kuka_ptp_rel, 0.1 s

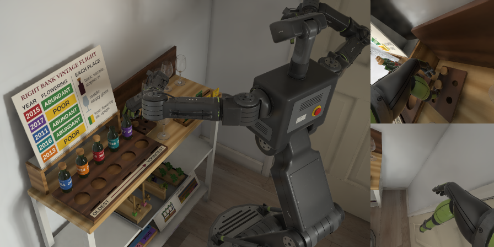R joints 102 78 -61 129 -96 105 -119, 365 -331 331, 0 0 -100, 96 -27 0, 96, tips 15 -12 123, 21 106 124, 4 106 125, -13 107 122, -28 104 102. L joints 87 53 -103 94 52 -91 117, 519 393 62, 0 3 -100, -32 -95 -3, 42, tips 15 -18 124, 24 -75 125, 7 -75 125, -10 -40 66, -21 -39 59. Torso joints 432. Base. Camera -748 1101 1256, 60 -47 -65, -59 -81 4

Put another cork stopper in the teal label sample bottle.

L: PTP_REL {A1 -0.73, A2 -0.24, A3 -0.07, A4 -0.35, A5 -0.40, A6 0.50, A7 0.38}
L: GRIP(42.0)
